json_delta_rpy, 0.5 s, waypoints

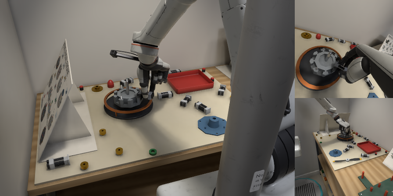R 655 65 87, 3 5 -100, 85 -53 0, 17, tips 21 49 175, 33 86 177, 8 88 177, -14 61 80, -31 60 73. Base. Camera -245 325 628, 82 -24 -52, -29 -96 -2

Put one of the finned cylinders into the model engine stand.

{"arm": {"position": {"x": 0.2, "y": 0.8, "z": -9.1}, "rotation": {"roll": 0.1, "pitch": -1.4, "yaw": 0.0}, "grip": 0.02, "thumb": {"thumb_x": 3.3, "thumb_y": 26.2, "thumb_z": -10.0}, "index": {"index_x": -1.7, "index_y": -12.1, "index_z": -4.1}, "middle": {"middle_x": -0.3, "middle_y": -15.1, "middle_z": -6.7}, "ring": {"ring_x": -0.2, "ring_y": 0.4, "ring_z": -0.3}, "little": {"little_x": 0.7, "little_y": -0.5, "little_z": 0.3}}}
